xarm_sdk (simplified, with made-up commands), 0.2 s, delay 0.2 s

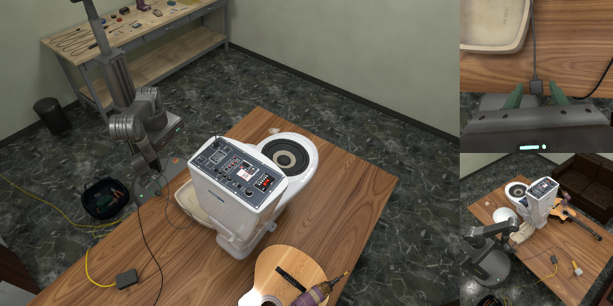R 265 -274 51, 34 0 -94, -1 -100 -1, 54. Camera 1033 -745 1351, -34 55 -77, 85 53 1
arm.set_servo_cartesian([265.1, -274.0, 51.3, -179.6, -19.6, -0.5])
arm.set_gripper_position(419)

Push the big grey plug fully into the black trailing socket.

arm.set_servo_cartesian([264.4, -273.4, 37.3, -179.5, -19.6, -0.6])
